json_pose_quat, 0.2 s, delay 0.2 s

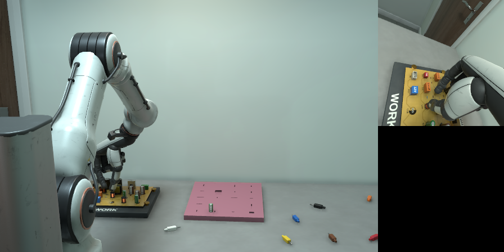R 723 123 70, 0 2 -100, 49 87 2, 4, tips 30 46 177, 30 85 178, 8 57 91, -14 53 83, -30 54 77. Base. Camera -658 -344 593, 96 14 -23, 13 -99 -3
{"arm": {"position": [0.723, 0.123, 0.070], "rotation": [0.001, -0.251, -0.968, -0.008], "gripper": 0.004, "thumb": [0.030, 0.046, 0.177], "index": [0.030, 0.085, 0.178], "middle": [0.008, 0.057, 0.091], "ring": [-0.014, 0.053, 0.083], "little": [-0.030, 0.054, 0.077]}, "base": [0.000, 0.000, 0.000]}

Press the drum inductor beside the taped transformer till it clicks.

{"arm": {"position": [0.722, 0.121, 0.055], "rotation": [0.001, -0.251, -0.968, -0.009], "gripper": 0.005, "thumb": [0.029, 0.045, 0.177], "index": [0.030, 0.086, 0.178], "ring": [-0.014, 0.054, 0.083]}}
